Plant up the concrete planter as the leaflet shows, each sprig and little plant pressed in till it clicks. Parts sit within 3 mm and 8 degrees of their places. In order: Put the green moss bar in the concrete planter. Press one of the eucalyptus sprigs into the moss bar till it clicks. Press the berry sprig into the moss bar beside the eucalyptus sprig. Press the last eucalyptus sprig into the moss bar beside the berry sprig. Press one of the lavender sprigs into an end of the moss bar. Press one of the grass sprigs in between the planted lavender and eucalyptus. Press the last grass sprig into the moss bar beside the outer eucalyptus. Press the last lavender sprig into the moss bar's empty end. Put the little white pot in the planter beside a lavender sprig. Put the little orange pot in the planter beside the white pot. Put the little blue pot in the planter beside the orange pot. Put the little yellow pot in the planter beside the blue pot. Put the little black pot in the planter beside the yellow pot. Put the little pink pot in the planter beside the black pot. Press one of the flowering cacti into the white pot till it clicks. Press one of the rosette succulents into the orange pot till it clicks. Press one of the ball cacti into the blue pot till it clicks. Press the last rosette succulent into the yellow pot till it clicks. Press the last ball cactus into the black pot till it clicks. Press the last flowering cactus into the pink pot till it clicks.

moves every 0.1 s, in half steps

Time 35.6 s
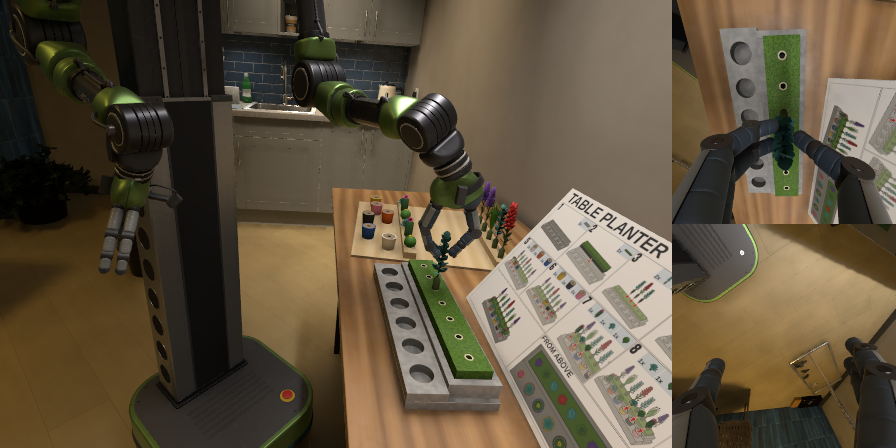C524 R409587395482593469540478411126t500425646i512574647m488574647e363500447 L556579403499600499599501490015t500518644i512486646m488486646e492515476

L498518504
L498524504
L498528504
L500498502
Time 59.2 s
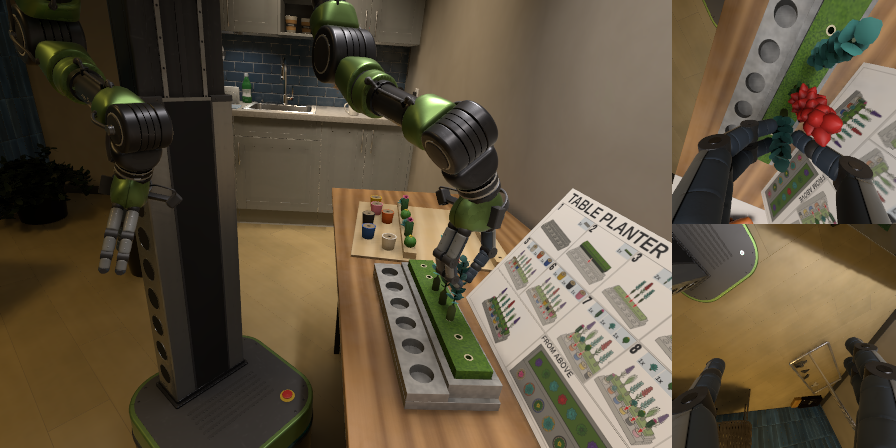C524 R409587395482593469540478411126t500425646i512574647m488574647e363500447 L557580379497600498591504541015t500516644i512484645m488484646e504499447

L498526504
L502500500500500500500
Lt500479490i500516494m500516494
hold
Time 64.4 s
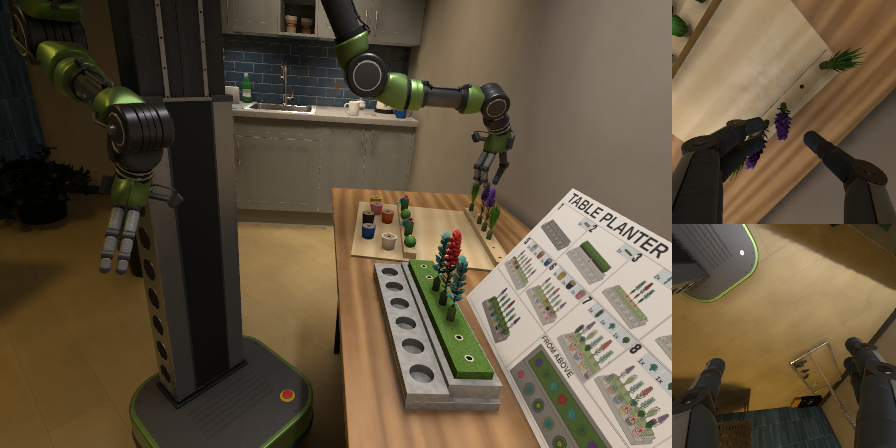C524 R409587395482593469540478411126t500425646i512574647m488574647e363500447 L620577512500600500585500553041t500529646i512471646m488472647e519508498

L498566500t500494500i500505500m500505500
L498548500t500494500i500505500m500505500
L498528500t500494500i500505500m500505500
Lt500494500i500505500m500505500
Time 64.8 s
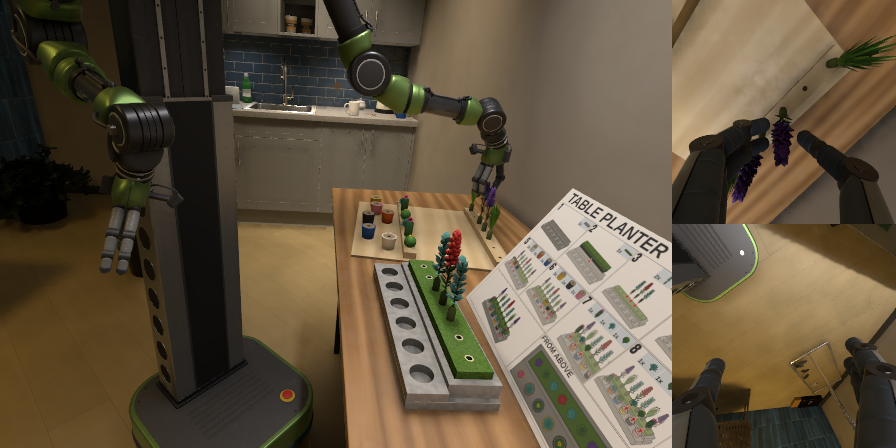C524 R409587395482593469540478411126t500425646i512574647m488574647e363500447 L620584512500600500585500553029t500523646i512476646m488477647e521507498

L496502500t500494500i500505500m500505500
Lt500494500i500505500m500505500
Lt500494500i500505500m500505500
Lt500499500i500502500m500502500
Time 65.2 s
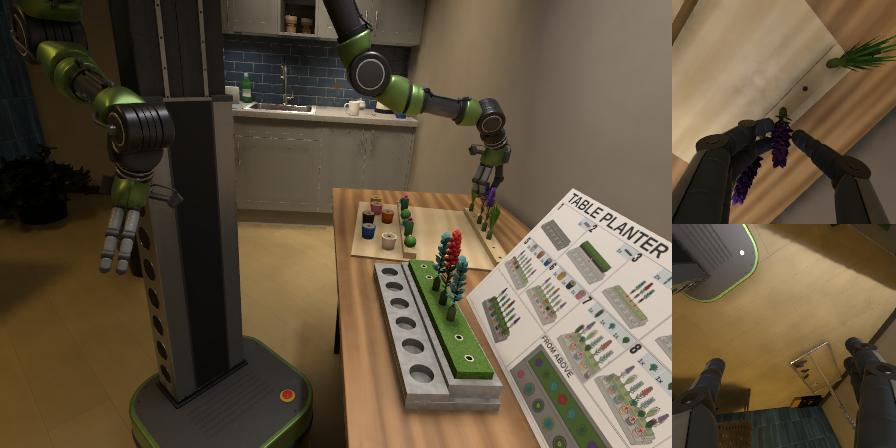C524 R409587395482593469540478411126t500425646i512574647m488574647e363500447 L620585512500600500585500553019t500517646i512481647m488481647e521508498

Lt500492496i500506498m500506498
L498494500t500483492i500512495m500513495
L498486500t500476488i500518493m500518493
L498472500t500478489m500518493
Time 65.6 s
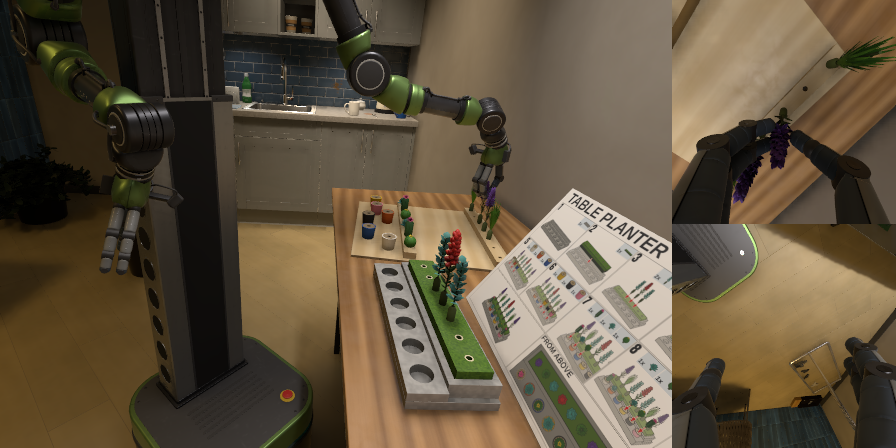C524 R409587395482593469540478411126t500425646i512574647m488574647e363500447 L620584512500600500585500553015t500515645i512482646m488482646e521508498

L498462500
L498454500i500518493
L498450500
L498456498
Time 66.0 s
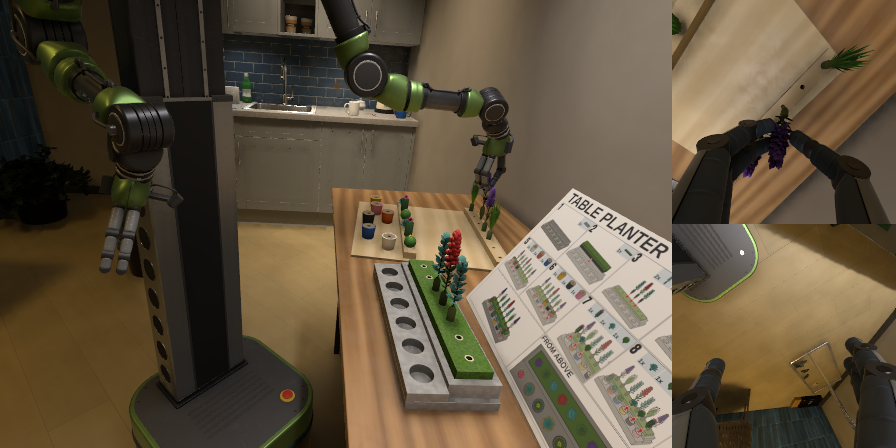C524 R409587395482593469540478411126t500425646i512574647m488574647e363500447 L620577512500600500585500553015t500514644i512482646m488482646e519508498

L498470498
hold
hold
hold
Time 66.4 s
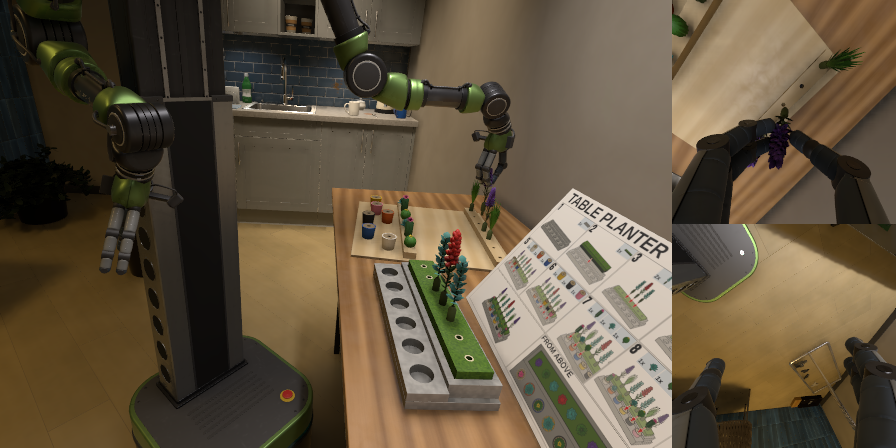C524 R409587395482593469540478411126t500425646i512574647m488574647e363500447 L620574511500600500585500553015t500514644i512482646m488482646e519509498

hold
hold
L496498500
Lt500480491m500519492
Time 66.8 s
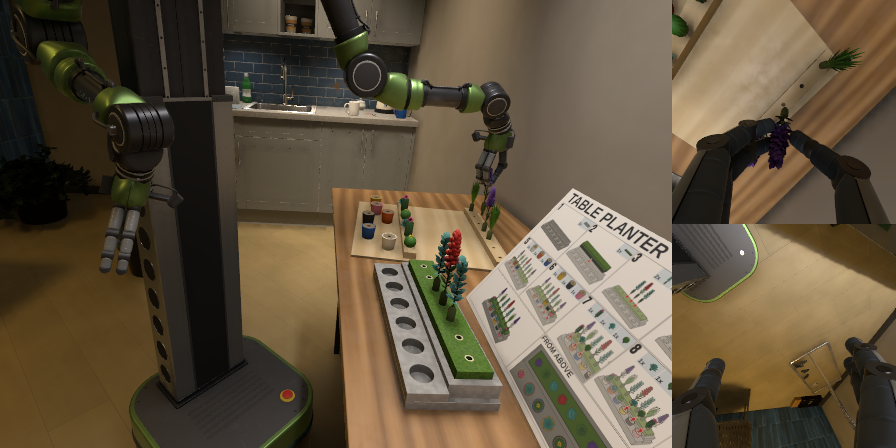C524 R409587395482593469540478411126t500425646i512574647m488574647e363500447 L620574511500600500585500553015t500514644i512482646m488482646e519509498

hold
hold
L480494486500502502500
L460492472
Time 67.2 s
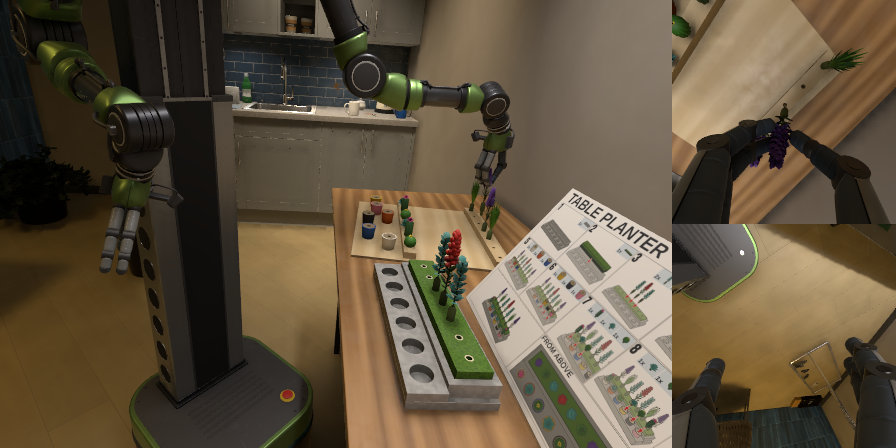C524 R409587395482593469540478411126t500425646i512574647m488574647e363500447 L618574511500600500585501553015t500514644i512482646m488482646e518509498

L432490450500504502500
L410488436500506502500
L396486426498506502500
L388486420498508502500
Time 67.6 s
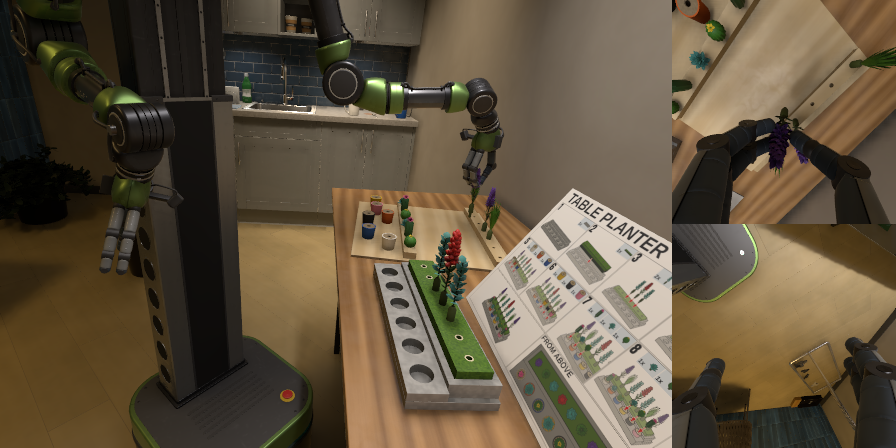C524 R409587395482593469540478411126t500425646i512574647m488574647e363500447 L605573500499600499587501550015t500514644i512482646m488482646e506514495

L388486418498510502500
L388488416498512504500
L390488412498514504500
L394488408498516504500
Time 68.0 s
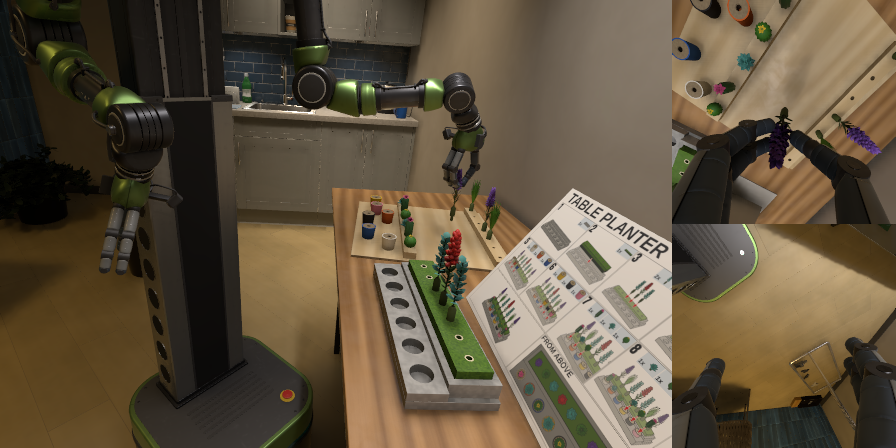C524 R409587395482593469540478411126t500425646i512574647m488574647e363500447 L589571488498600499589502545015t500514644i512482646m488483646e489517494

L400490404498518504500
L406490398498522504500
L412492392498524504500
L420492386498526504500
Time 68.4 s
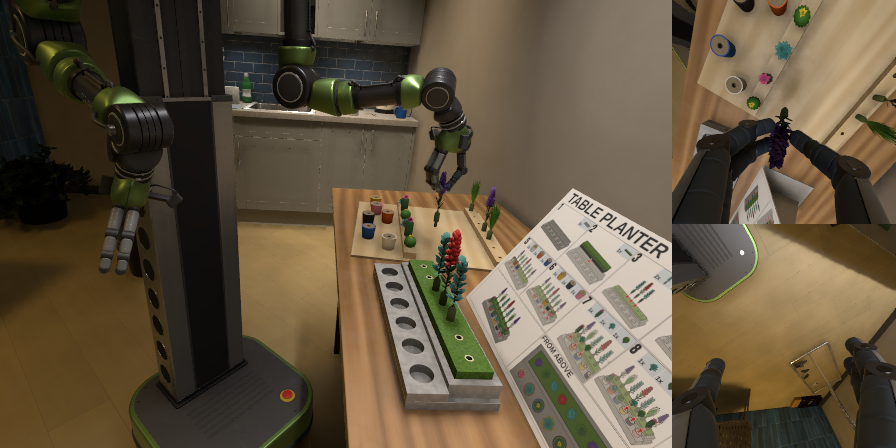C524 R409587395482593469540478411126t500425646i512574647m488574647e363500447 L572569469496600499594504533015t500514644i512482646m488483646e478518496

L430496380498528504500
L442496374496530504500
L449498368496528502500
L457500366498528502500
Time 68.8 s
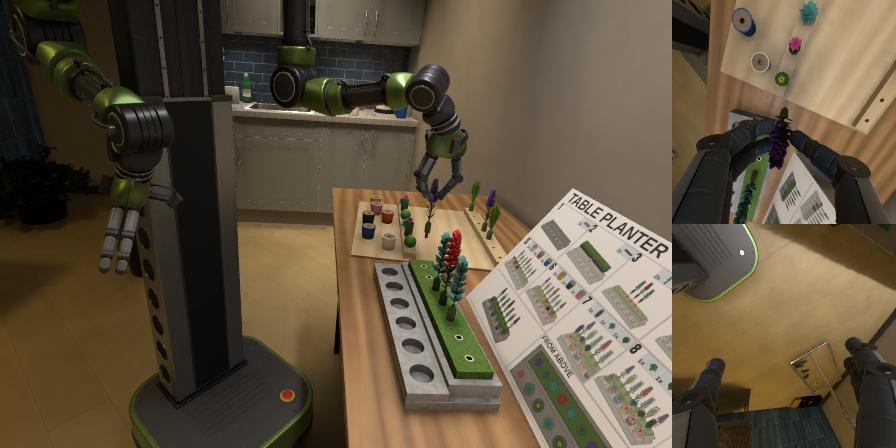C524 R409587395482593469540478411126t500425646i512574647m488574647e363500447 L563568452495600499598505519015t500514644i512482646m488483646e477518497

L463500366498526502500
L466498372498524502500
L472498394498518502500
L478500420498514500500
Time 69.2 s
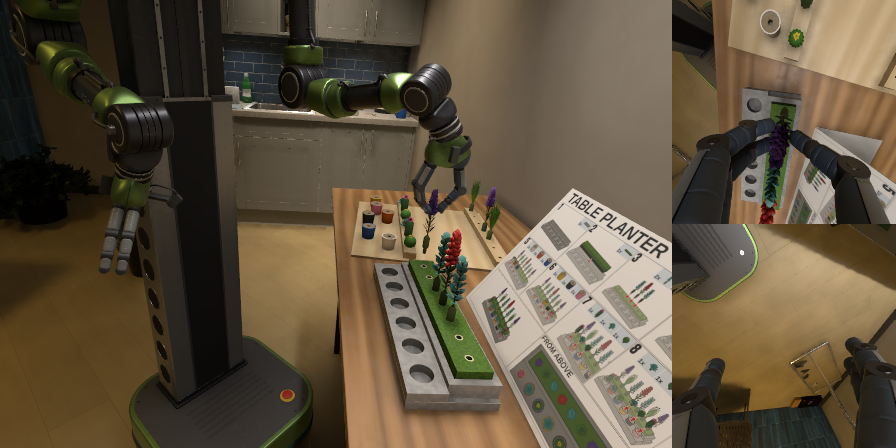C524 R409587395482593469540478411126t500425646i512574647m488574647e363500447 L557569431494600500600506506015t500514644i512482646m488482646e483518492

L486498452
hold
L498498492
Lt500481492i500519492
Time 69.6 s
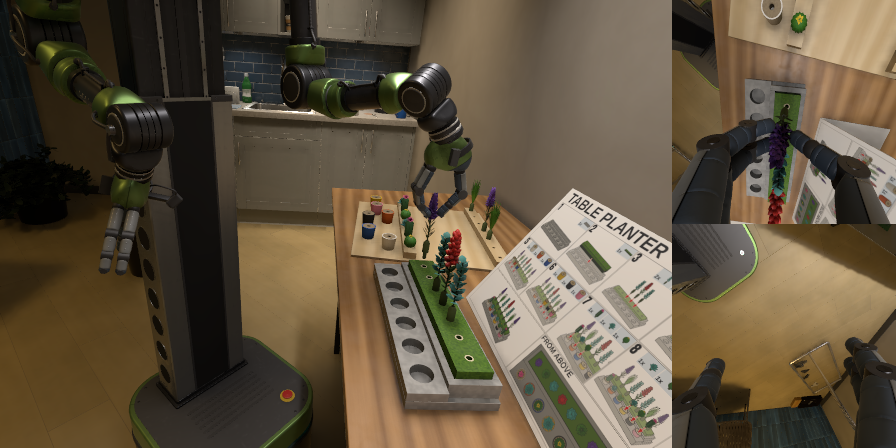C524 R409587395482593469540478411126t500425646i512574647m488574647e363500447 L556568425494600499600506502015t500514644i512482646m488483646e484517489

hold
hold
hold
hold
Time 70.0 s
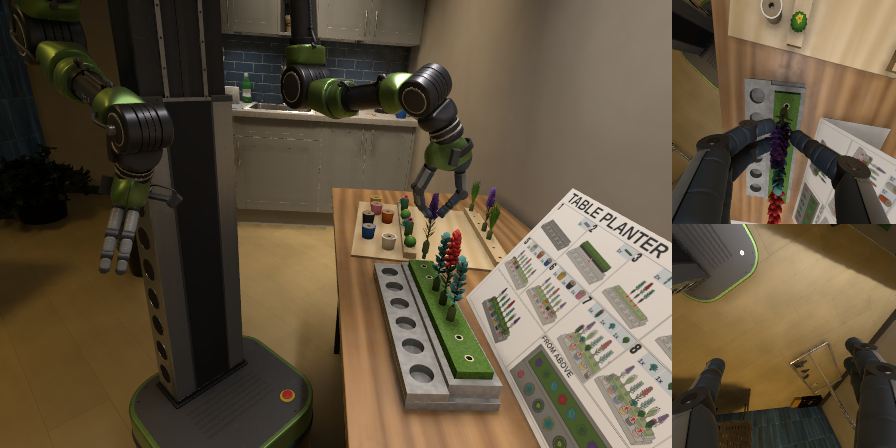C524 R409587395482593469540478411126t500425646i512574647m488574647e363500447 L556569425494600499600506502015t500515645i512482646m488483646e484517489

L500500502
hold
hold
L500502502
